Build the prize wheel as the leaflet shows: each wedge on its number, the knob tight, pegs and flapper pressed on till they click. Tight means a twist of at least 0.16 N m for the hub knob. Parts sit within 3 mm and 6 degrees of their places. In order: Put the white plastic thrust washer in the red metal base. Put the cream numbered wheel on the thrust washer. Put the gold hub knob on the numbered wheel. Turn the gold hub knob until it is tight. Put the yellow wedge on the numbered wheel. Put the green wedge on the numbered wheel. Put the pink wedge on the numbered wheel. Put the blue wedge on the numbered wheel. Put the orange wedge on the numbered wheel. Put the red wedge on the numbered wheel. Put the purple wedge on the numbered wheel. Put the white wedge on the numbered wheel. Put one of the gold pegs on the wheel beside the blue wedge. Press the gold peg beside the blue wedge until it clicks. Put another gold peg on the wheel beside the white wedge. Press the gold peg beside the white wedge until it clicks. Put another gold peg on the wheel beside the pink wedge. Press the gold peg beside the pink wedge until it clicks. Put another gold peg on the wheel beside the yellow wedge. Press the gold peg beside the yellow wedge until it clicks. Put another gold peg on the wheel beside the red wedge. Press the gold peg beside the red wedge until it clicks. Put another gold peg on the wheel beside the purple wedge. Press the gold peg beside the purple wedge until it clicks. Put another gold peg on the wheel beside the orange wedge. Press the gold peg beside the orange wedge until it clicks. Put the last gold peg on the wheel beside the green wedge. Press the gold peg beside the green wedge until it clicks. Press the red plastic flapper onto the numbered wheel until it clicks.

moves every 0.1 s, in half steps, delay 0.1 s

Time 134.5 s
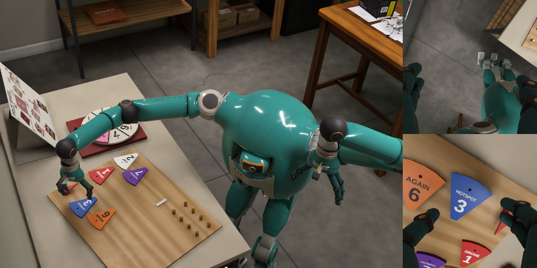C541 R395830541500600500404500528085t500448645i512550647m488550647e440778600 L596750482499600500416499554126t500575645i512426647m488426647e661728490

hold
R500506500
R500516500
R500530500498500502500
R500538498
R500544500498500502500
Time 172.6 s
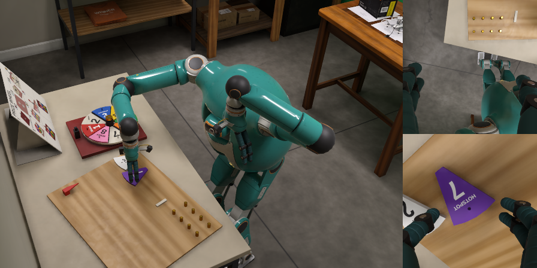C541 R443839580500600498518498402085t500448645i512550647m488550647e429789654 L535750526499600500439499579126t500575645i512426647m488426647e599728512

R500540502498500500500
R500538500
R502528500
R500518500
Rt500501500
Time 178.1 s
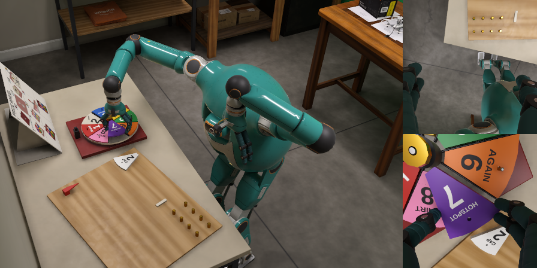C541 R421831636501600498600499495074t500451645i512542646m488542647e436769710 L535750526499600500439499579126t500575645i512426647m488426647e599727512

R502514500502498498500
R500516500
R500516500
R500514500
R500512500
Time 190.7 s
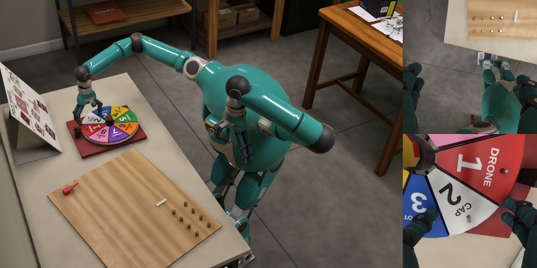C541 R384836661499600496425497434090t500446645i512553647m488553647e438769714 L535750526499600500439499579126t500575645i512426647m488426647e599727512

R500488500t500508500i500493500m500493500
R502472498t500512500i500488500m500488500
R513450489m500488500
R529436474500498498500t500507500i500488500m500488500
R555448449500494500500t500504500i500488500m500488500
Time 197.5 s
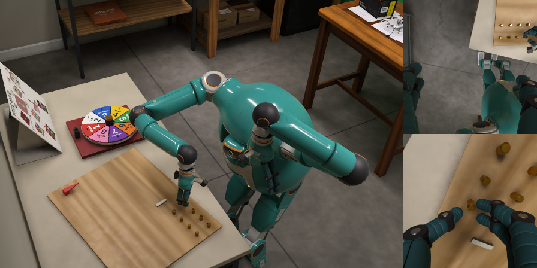C541 R498843546499600497470497405018t500481646i512517647m488517647e452790606 L552750494499600500439499579126t500575645i512426647m488426647e616728480

hold
R500504500
hold
hold
Rt500504500i500496500m500496500
Rt500505500i500495500m500495500
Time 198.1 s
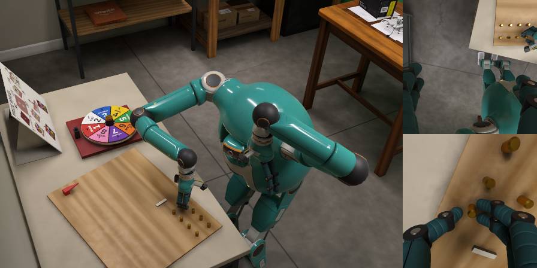C541 R498845546499600497470497405017t500482646i512517647m488516647e452791606 L552750494499600500439499579126t500575645i512426647m488426647e616728480

Rt500505500i500495500m500495500
Rt500505500i500495500m500495500
Rt500505500i500495500m500495500
Rt500505500i500495500m500495500
Rt500501500i500499500m500494500
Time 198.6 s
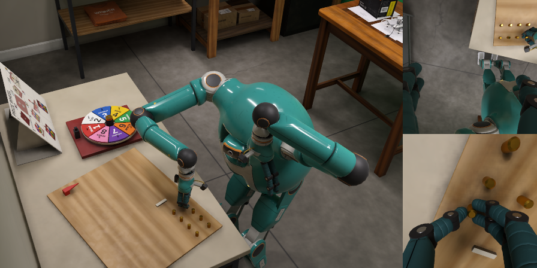C541 R498845546499600497470497405004t500489646i512511647m488510647e452791606 L552750494499600500439499579126t500575645i512426647m488426647e616728480

Rt500502499i500498499m500498499
Rt500505497i500495498m500497498
Rt500505498i500496498m500500499
Rm500499499
hold
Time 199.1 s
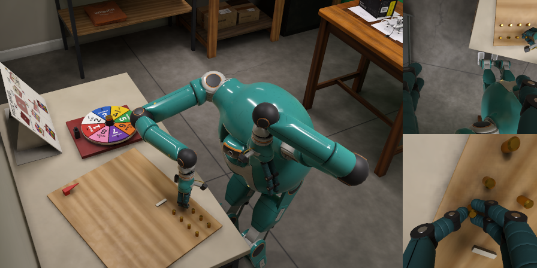C541 R498845546499600497470497405002t500490645i512510647m488508646e452791606 L552750494499600500439499579126t500575645i512426647m488426647e616728480

Ri500496499m500498499
hold
hold
R500486500
R498468500
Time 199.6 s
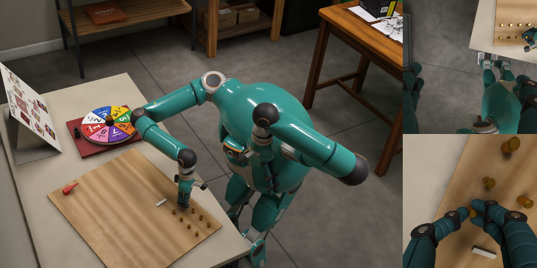C541 R498845546499600497470497405002t500490645i512510647m488508646e452791606 L552750494499600500439499579126t500575645i512426647m488426647e616728480

R494442506500504500500
R485422519500512500500
R465418546500520500500
R446426573500530500500
R431452592502540500500e466460610
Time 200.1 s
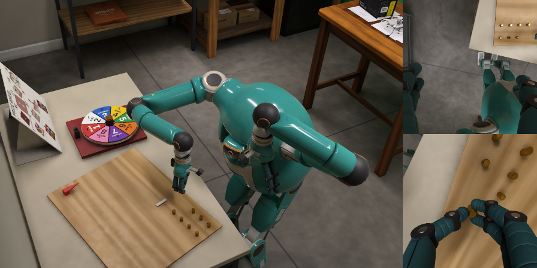C541 R493828553498600496460496409002t500490645i512510647m488508646e448782610 L552750494499600500439499579126t500575645i512426647m488426647e616728480

R424474602502546500500i500495498
R422490605500552500500t500504499i500494498
R422498605502554500500
R422500605502556502500
R422500607502556502500i500495498
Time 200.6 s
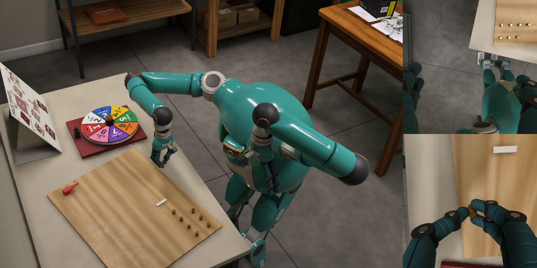C541 R470822583497600498420496440001t500490646i512509647m488508646e444773653 L552750494499600500439499579126t500575645i512426647m488426647e616728480

R422500607500554502500
R422500607500554502500
R422500607500556502500
R420500607502556502500
R420498605500554502500
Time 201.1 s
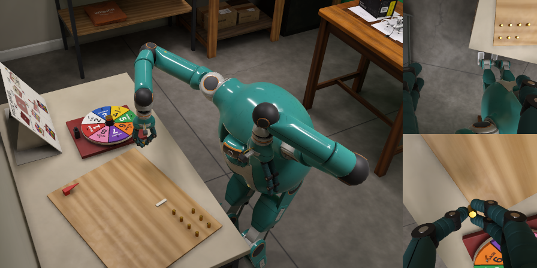C541 R449822612495600500401495488001t500490646i512509647m488508646e459758685 L552750494499600500439499579126t500575645i512426647m488426647e616727480

R422500605500554502500
R422500607500554502500
R422500605500556502500
R422498607500556502500
R424500606500554502500e527482515
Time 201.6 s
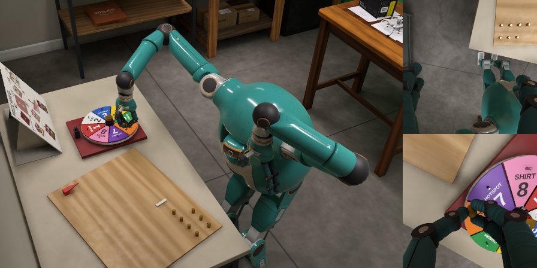C541 R427822640495600502408495539001t500490646i512509647m488508646e474745696 L552750494499600500439499579126t500575645i512426647m488426647e616727480

R422500607500554502500
R422500605500554502500
R424500604500552502500
R424500602500550502500
R431506592500542502500
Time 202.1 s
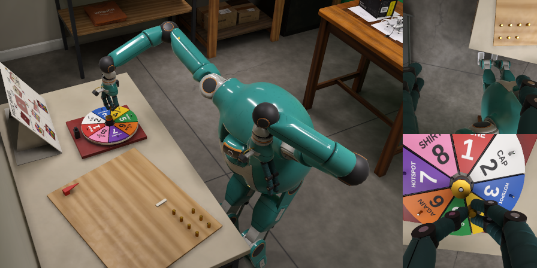C541 R406822668496600503438495578001t500490646i512509647m488508646e474745696 L552750494499600500439499579126t500575645i512426647m488426647e616728480

R444514575500532502500
R465520548500520502500
R483524523502512502500
R494516506
hold
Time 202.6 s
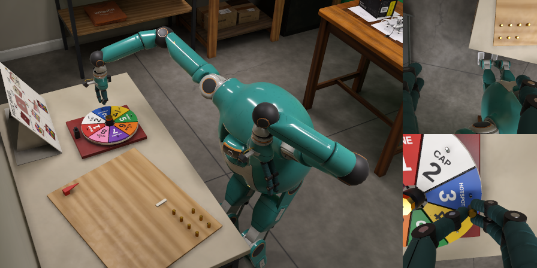C541 R397827680496600504453495588001t500490646i512509647m488508646e470750695 L552750494499600500439499579126t500575645i512426647m488426647e616728480

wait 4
R500500498
hold
hold
hold
R496504498498500500500
R492510496496500502500t500505498i500494497m500499500
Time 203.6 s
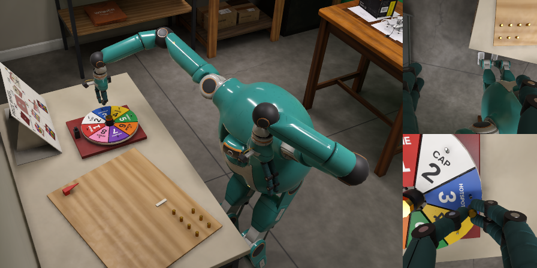C541 R397827679495600504453494588001t500490646i512509647m488508646e470750695 L552750494499600500439499579126t500575645i512426647m488426647e616728480

R492518496496502502500
R494522498496502502500
R496526498
R498526500
R500522500
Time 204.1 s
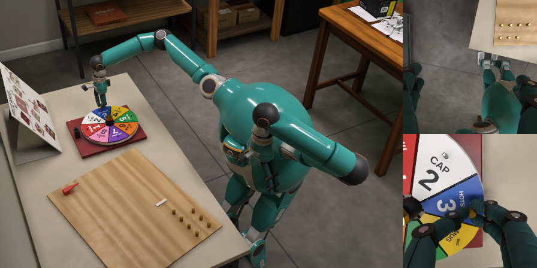C541 R395832679494600501454496589001t500490646i512509647m488508647e469752694 L552750494499600500439499579126t500575645i512426647m488426647e616728480

R500518500
hold
R500510500
hold
hold
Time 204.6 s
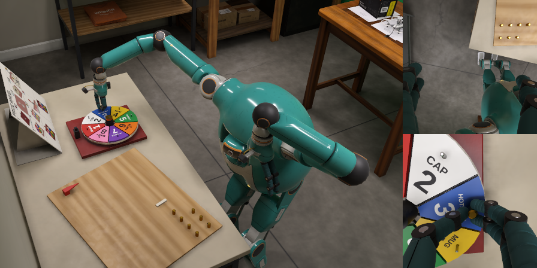C541 R395835679494600501454496589000t500491645i512509646m488508646e468753694 L552750494499600500439499579126t500575645i512426647m488426647e616727480

R500502500t500503499i500496499
Rt500501500i500499500
R500502500t500499500i500501500m500501500
R500500500t500498500i500502500m500502500
Rt500496500i500503500m500504500
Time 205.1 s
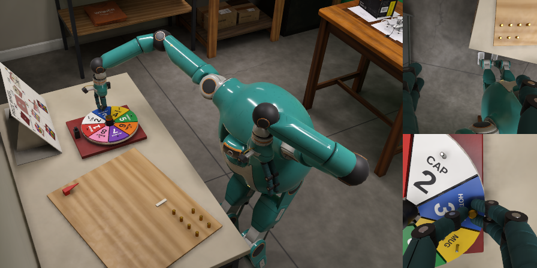C541 R395835679494600501454496589002t500490646i512510647m488508646e468753694 L552750494499600500439499579126t500575645i512426647m488426647e616728480

Rt500496500i500504500m500505500
Rt500493500i500508500m500510500
Rt500495500
Ri500503500m500505500
Rm500501500
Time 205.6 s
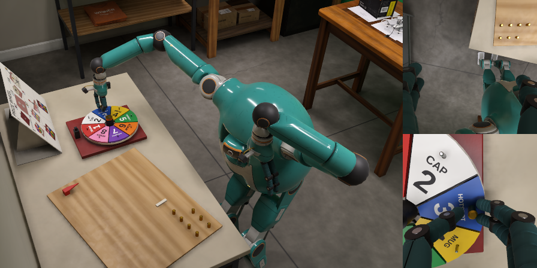C541 R395835679494600501454496589018t500483646i512518647m488517646e468753694 L552750494499600500439499579126t500575645i512426647m488426647e616728480

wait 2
R502492500
R500484500
R498472502
R496466506
R491476519
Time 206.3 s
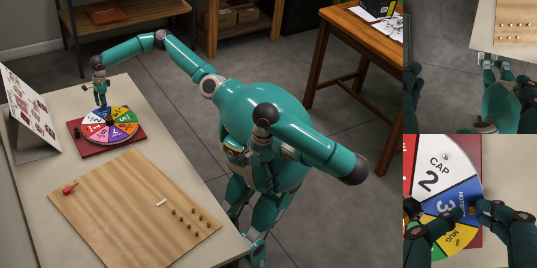C541 R395831679494600501454496589018t500482646i512517647m488517646e469752694 L552750494499600500439499579126t500575645i512426647m488426647e616728480

R485496527
R489518521
R495530510
R498528504
R500530504
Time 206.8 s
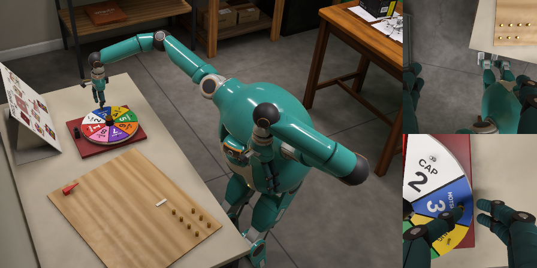C541 R393831683493600501454496589018t500482645i512517647m488517646e468753694 L553750494499600500439499579126t500575645i512426647m488426647e616727480

R498528502
hold
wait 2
R498506506
R500490502502498500500t500499502
R511468483502496500500
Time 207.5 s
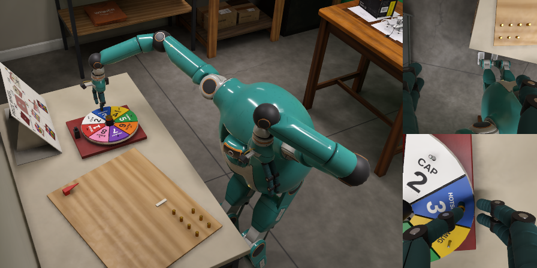C541 R393832683494600500453497588019t500481645i512517647m488517646e468754694 L552750494499600500439499579126t500575645i512426647m488426647e616728480

R528448456502492502500
R550458423502484502500t500500499
R564482398500474500500
R570496386500464500500t500500499
R572498386500456500500
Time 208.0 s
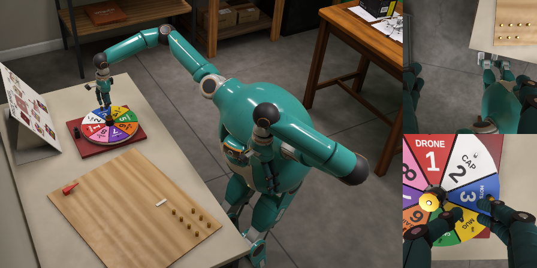C541 R403824668493600501443496582019t500482646i512517647m488517646e473746696 L553750494499600500439499579126t500575645i512426647m488426647e616727480

R572500386500448500500
R572502386500444498500
R572502386500444498500
R572500386500444498500
R572500386500444500500
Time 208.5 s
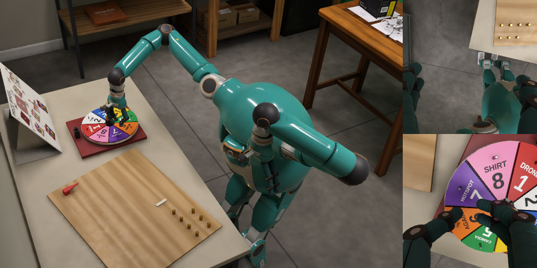C541 R424824634493600498409494542019t500482645i512517647m488517646e469749694 L552750494499600500439499579126t500575645i512426647m488426647e616727480

R572502386500444500500e446550459
R572502386502444498500e437556443
R572500384502444498500e434558428
R572500386500444500500
R572500386500444500500
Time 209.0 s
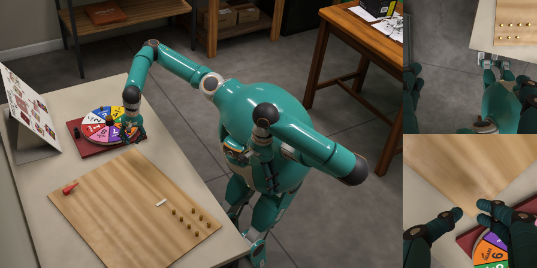C541 R444824603494600496401494490019t500482645i512517647m488517646e453764677 L552750494499600500439499579126t500575645i512426647m488426647e616728480

R572502386502444498500
R572502384502444498500
R572500384502444500500
R572500386502444500500e484524359
R574500386502444500500e498514360
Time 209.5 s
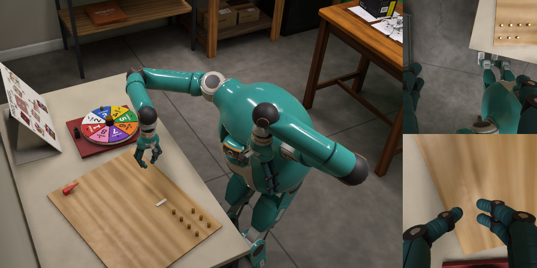C541 R462824575497600496416495446019t500482645i512517647m488517646e443775649 L552750494499600500439499579126t500575645i512426647m488426647e616728480

R574502386502444500500
R572504386502448498500
R570512390502450498500
R559530409500458500500
R544548433500468500500
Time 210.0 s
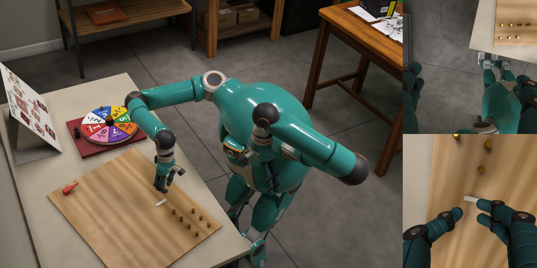C541 R483825542499600498457498410019t500482645i512517647m488517646e450780607 L552750494499600500439499579126t500575645i512426647m488426647e616727480

R522548465500478500500
R507536488498486500500
R502520498
hold
R500500500500500500500
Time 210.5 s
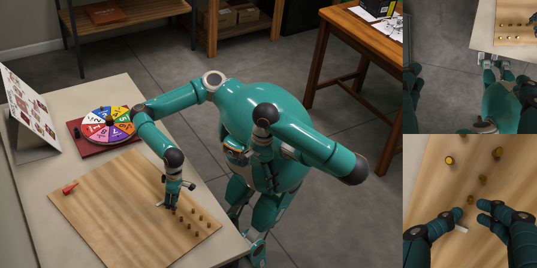C541 R487835535499600498471498404019t500482645i512517647m488517646e452784602 L552750494499600500439499579126t500575645i512426647m488426647e616727480

hold
R498502500
R498510502
R498520502
R500534502
R500544500
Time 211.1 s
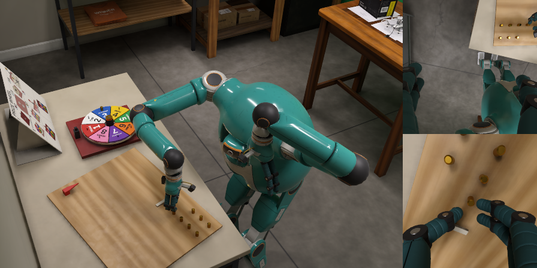C541 R487838535499600498471497404019t500482645i512517647m488517646e452786603 L552750494499600500439499579126t500575645i512426647m488426647e616727480

R500540500
R500528500498500498500
R500514500
R500504500500500500500
hold
